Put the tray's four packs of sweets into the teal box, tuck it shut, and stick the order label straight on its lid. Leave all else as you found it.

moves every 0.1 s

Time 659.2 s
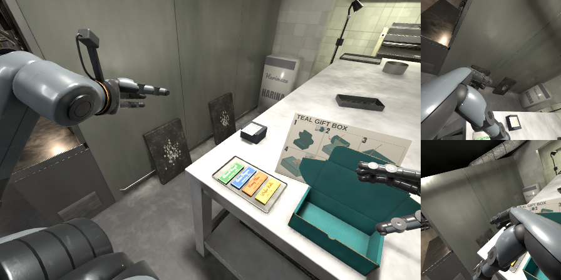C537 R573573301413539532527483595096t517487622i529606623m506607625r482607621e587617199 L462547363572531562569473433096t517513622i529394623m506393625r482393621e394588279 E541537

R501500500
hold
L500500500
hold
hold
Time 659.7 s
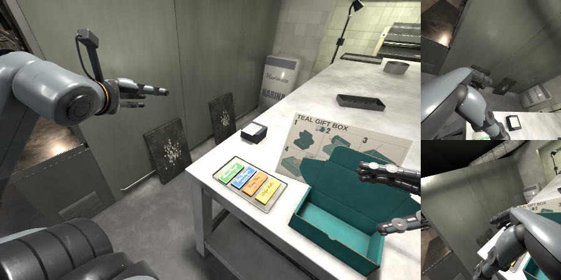C537 R573573301413539532527483595096t517487622i529606623m506607625r482607621e586617199 L462547363572531562569473433096t517513622i529394623m506393625r482393621e393588278 E541537

hold
E496500
E477501
E446502
E413503
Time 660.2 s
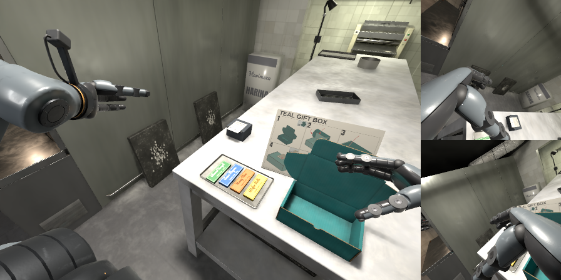C537 R563573310410539521515483597096t517487622i529606623m506607625r482607621e589617211 L445547357564531571577473442096t517513622i529394623m506393625r482393621e388588264 E534537

E391504
E387504
E401503
E432502
hold
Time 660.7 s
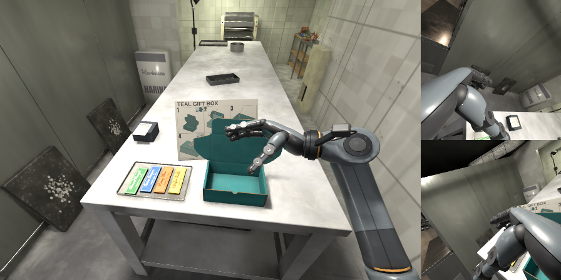C538 R514573331412539474465483592096t517487622i529606623m506607625r482607621e586617257 L388547314521531593596473487096t517513622i529394623m506393625r482393621e383587206 E504538

hold
hold
hold
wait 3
Rm500497500
Rm500480498r501487501
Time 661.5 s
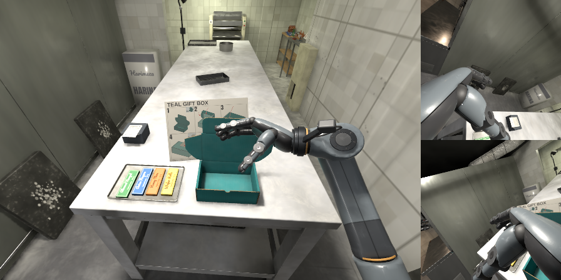C538 R511573332412539471463483591096t517487622i529606623m506605625r482606621e585617260 L385547311518531593596473490096t517513622i529394623m506393625r482393621e384587202 E503538

Rm500453484r503461495
Ri500499500m500445461r505440469
Rm500461456r503450452
Rm500485469r501476454
Rm500497487
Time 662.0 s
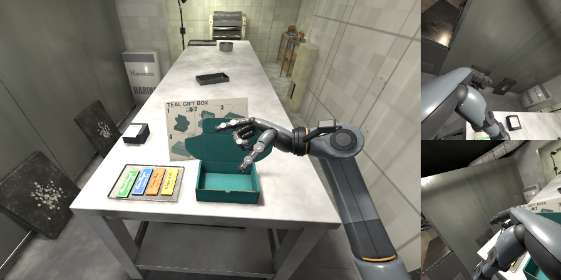C538 R511573332412539471463483591071t517487622i529605624m506544578r487540572e585617260 L385547311518531593596473490096t517513622i529394623m506393625r482393621e384587202 E503538

Rm500500496
hold
Rm500500499 Lm500503500
Lm500519498r501513502
Lm500547484r504545493
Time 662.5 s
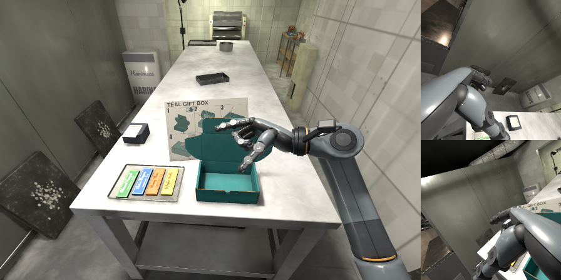C538 R511573332412539471463483591071t517487622i529605624m506544575r487540567e585617260 L385547311518531593596473490096t517513622i529394623m506407624r483402622e384587202 E503538

Li500501500m500555461r505560469
Lm500539456r503547451
Lm500515469r501521456
hold
Lm500501496
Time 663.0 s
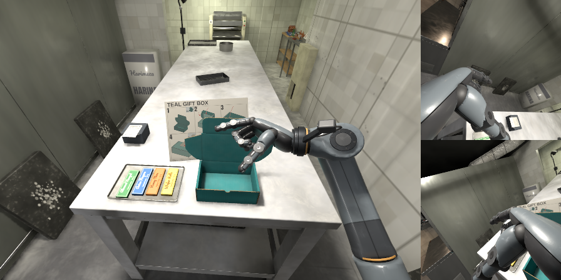C538 R511573332412539471463483591071t517487622i529605624m506544575r487540567e585617260 L385547311518531593596473490071t517513622i529395624m506456576r487460569e384587202 E503538

Lr500500497
R500499500 Lm500500499
R500497499498500502500
R500494499494500505500e503498499
R500491498491499508500e507497499
R500487498488499510500e509496500
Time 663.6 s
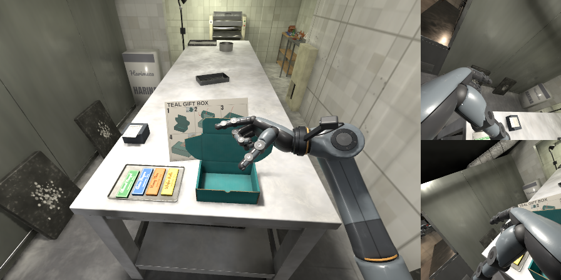C538 R511571331411532469463486592071t517487622i529605624m506544575r487540567e586616260 L385547311518531593596473490071t517513622i529395624m506456575r487460567e384588202 E503538

R501484499483499513500e509495500
R503481500479499515500e511494499
R506479502475498518500e513493498
R509477506470498520500e514491498
R512477511465498522500e515490498
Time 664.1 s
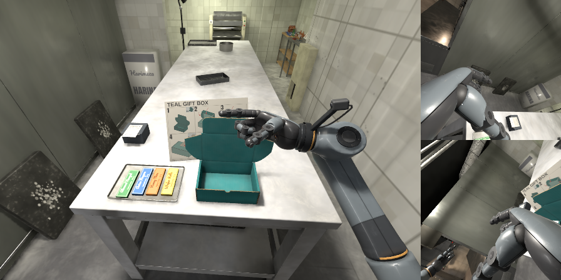C538 R513558332408488462461515591071t517487622i529605624m506544575r487540567e593612259 L385547311518531593596473490071t517513622i529395624m506456575r487460567e384587202 E503538

R516478517461498523500e517489498
R521482524457497525500e518488497
R526487532453498526500e518486496
R531494540449498527500e518485495
R537501545447499530500e518484495
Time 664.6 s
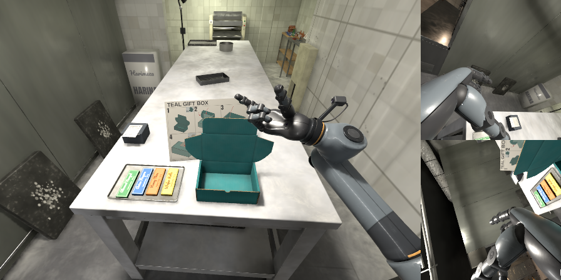C538 R526548348431428497440556557071t517487622i529605624m506544575r487540567e602605258 L385547311518531593596473490071t517513622i529395624m506456575r487460567e384587202 E503538

R543508550446500532500e517485495
R549515552447502534500e515485496
R553519551450504536500e513486496
R556525549452505537500e511488496
R557531544454506538500e509490497
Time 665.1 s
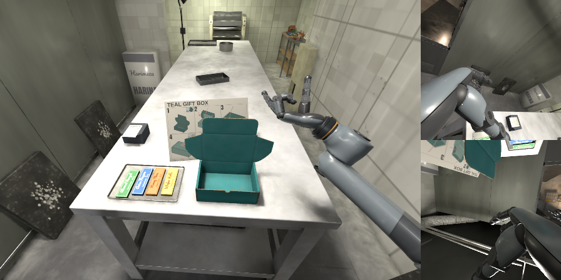C538 R555557378483433572407535510071t517487622i529605624m506544575r487540567e610597256 L385547311518531593596473490071t517513622i529395624m506456575r487460567e384587202 E503538

R555538537455507539500e508490497
R551545530456508540500e507491496
R545550522458508539500e507491497
R538553514460508539500e507491497
R531553506462508538500e506491497
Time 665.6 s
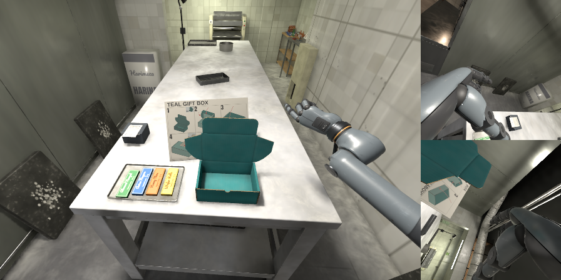C538 R583584393519509598407471521071t517487622i529605624m506544575r487540567e614591255 L385546311518531593596473490071t517513622i529395624m506456575r487460567e384587202 E503538

R523551499464507536500e506491497
R519548494465508534500
R511543489468507532500
R507538487471507529500
R504532486474507527500
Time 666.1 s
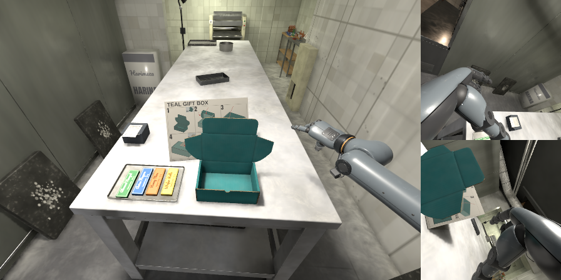C538 R591610389507567574437446555071t517487622i529605624m506544575r487540567e617586253 L385546311518531593596473490071t517513622i529395624m506456575r487460567e384587202 E503538

R502525485476507524500
R499521485479505520500
R498516487483504517500
R498512489486504514500
R498509491489503511500e502495499
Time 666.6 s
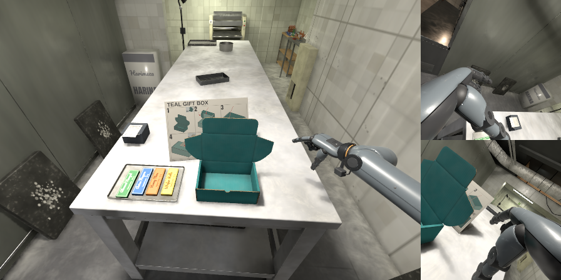C538 R590623380479589542467454582071t517487622i529605624m506544575r487540567e618584252 L385546311518531593596473490071t517513622i529395624m506456575r487460567e384587202 E503538

R498506493492502507500
R499503496496501503500
hold
hold
R500499500500500500500
hold
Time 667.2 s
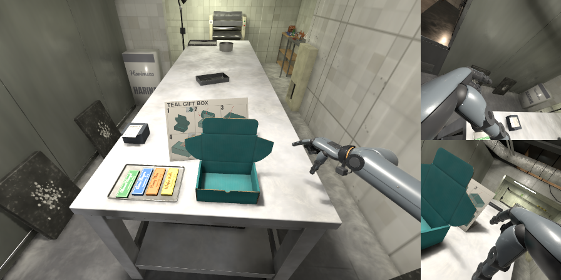C538 R589625378474590536472458586071t517487622i529605624m506544575r487540567e619583252 L385547311518531593596473490071t517513622i529395624m506456575r487460567e384587202 E503538

L502500502501501498500
L504501505503502495500
L506501509504503491500
L508501512506505487500e500505505
L511501515508507483500e501507506
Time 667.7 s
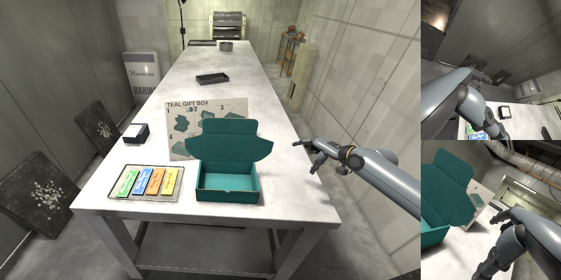C538 R589625378474590536472458586071t517487622i529605624m506544575r487540567e619583252 L388547315526523594591462484071t517513622i529395624m506456575r487460567e384589204 E503538

L514500517509507479500e501510509
L516499519510508475500e502511512
L518498522511509471500e502512513
L518497523511509466500e502514515
L518495524511510462500e503515518
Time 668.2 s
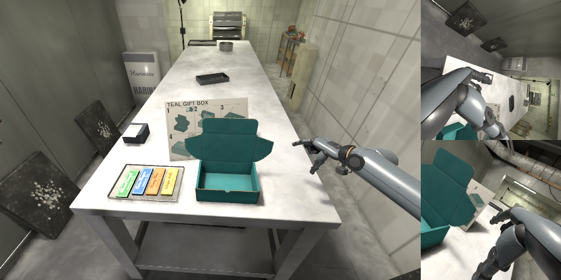C538 R589625378474590536472458586071t517487622i529605624m506544575r487540567e619583252 L399544327544482588552425459071t517513622i529395624m506456575r487460567e385595211 E503538

L517493525510510458500e504516519
L515493527509511453500e505516522
L513494528507511449500e506517523
L511496531505511445500e507517525
L509499534502511442500e508516527
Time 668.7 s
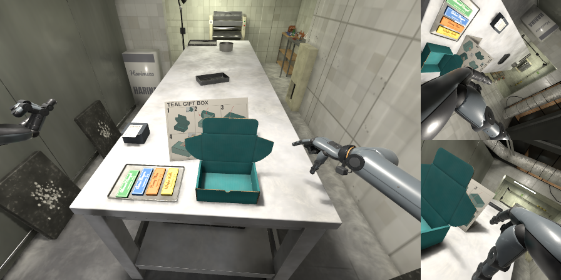C538 R589625378474590536472458586071t517487622i529605624m506544575r487540567e619583252 L406539342521438576465423447071t517513622i529395624m506456575r487460567e387603223 E503538

L507504538499511440500e510515529
L506512542495512438500e511515531
L509521547491512437500e512514532
L513531551487511437500e513512533
L520541554484511437500e514510534
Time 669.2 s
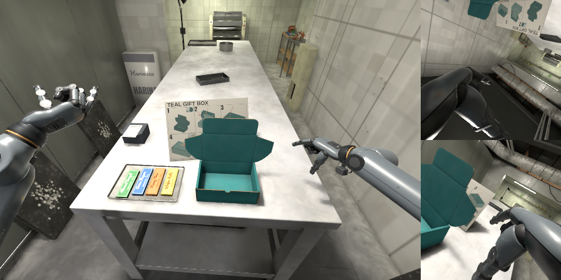C538 R589625378474590536472458586071t517487622i529605624m506544575r487540567e619583252 L409551367471459587405501468071t517513622i529395624m506456575r487460567e393611240 E503538

L528552555481510438500
L538561554477508441500
L548569550473507443500
L556577543470504447500
R500500500 L562583534468501452500e516499532
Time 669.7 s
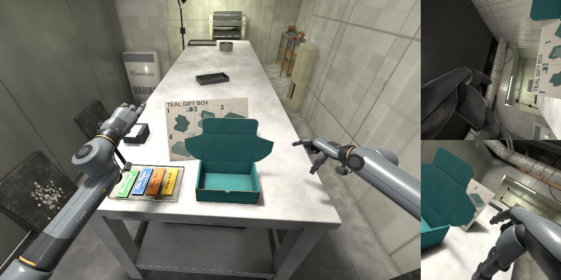C538 R589625378474590536472458586071t517487622i529605624m506544575r487540567e619583252 L434590394478537590445572457071t517513622i529395624m506456575r487460567e402614258 E503538

L564585524467498456500e516497531
L556581516467492457500e515495531
L544574509467484458500e515493530
L536569502468478461500e516491529
L530564496470475467500e516490527
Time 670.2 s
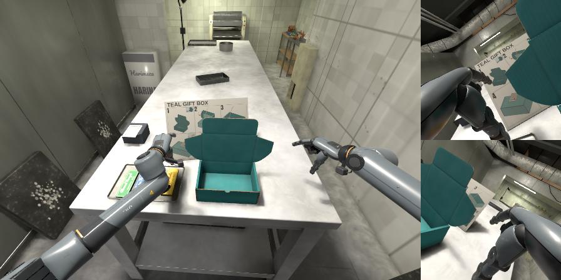C538 R589625378474590536472458586071t517487622i529605624m506544575r487540567e619583252 L461632399511585551515550414071t517513622i529395623m506456575r487460567e412612274 E503538

L524559491473472474500e516490526
L516551487476470479500e516490524
L504537488482468483500e514490521
L495523492487467486500e512490518
L490514493491467489500e512491516
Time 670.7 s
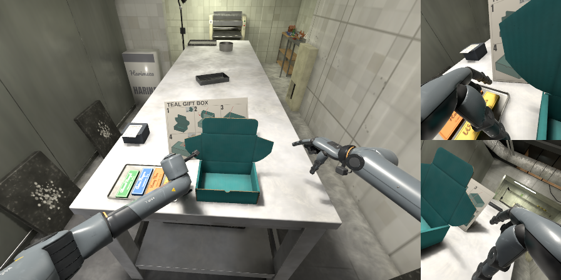C538 R589625378474590536472458586071t517487622i529605624m506544575r487540567e619583252 L465654393521593530573505432071t517513622i529395623m506456575r487460567e419606286 E503538

L488510493493468491500e511491514
L488507493495470494500e511491513
L489505492496472496500e510492512
L489503491498474498500e509492510
L489501492499477499500e508493509
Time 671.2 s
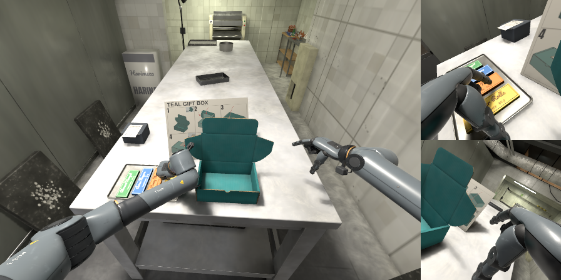C538 R589625378474590536472458586071t517487622i529605624m506544575r487540567e619583252 L458657388513593534597494478071t517513622i529395623m506456575r487460567e425602292 E503538

L491499493499480500500e508494508
L492499493499483501500e507494507
L494498494500486501500e505495505
L494498495500489501500e504496503
L496498496500492501500e503497503
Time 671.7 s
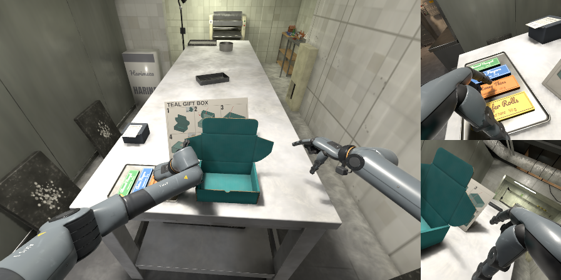C538 R589625378474590536472458586071t517487622i529605624m506544575r487540567e619583252 L454656386504593536600495504071t517513622i529395623m506456575r487460567e428600295 E503538

L497499498500495501500
L498500499
hold
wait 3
Rt500503501i499492502 L500502500t500497501i499508502
Rt500508502i499486502 L501504501t500492502i499514502
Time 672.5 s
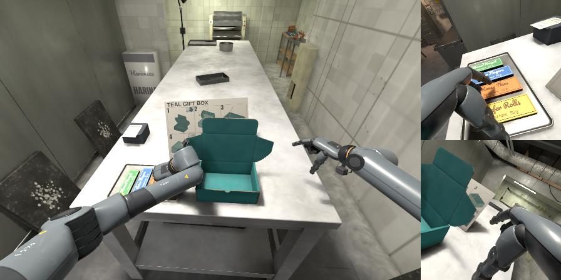C538 R589625378474590536472458586069t517488622i529603624m506544575r487540567e619583252 L453656385501593536600495508069t517512622i529397624m506456575r487460567e429599296 E503538

Rt500512502i499485501 L501506501t500488502i499515501
Rt500510501i499489500 L501506501t500490501i499511500
Rt500511500i499490500 L501507501t500489500i499510500
Rt500509500i500496500 L501507502t500491500i500504500
Rt500510500i500496500 L501507502t500490500i500504500
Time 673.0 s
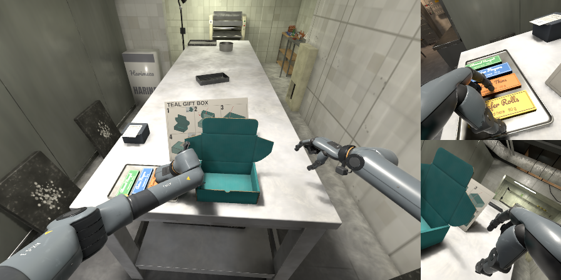C538 R589625378474590536472458586045t517503624i527584625m506544575r487540567e619583252 L454660386501593536600495508044t517497624i527416625m506456575r487460567e431600296 E503538

Rt500501500i500497500 L501507502t500492500i500504500
Rt500512499i499485498m500500498r500500498 L501506502t500498500
Rt500501500i500499500m500499500r500500499 L501504501t500499500
Rt499501500m500500501 L500502500t500499500
Rt500498500m500500501r500500501
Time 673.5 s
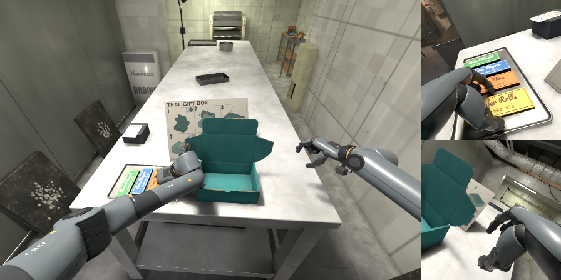C538 R589625378474590536472458586033t517512624i526579625m506544575r487540566e619583252 L454663387501593536600496508034t517489624i527420625m506456575r487460567e433600296 E503538

Lt500502500i500501500
Lt500497499i500506499m500500499r500500499
Lt500499500i500500499m500501500r500500499
L500502500t500495499i500503499m500500499
L500505500t499500500i500497500m500500501r500500501
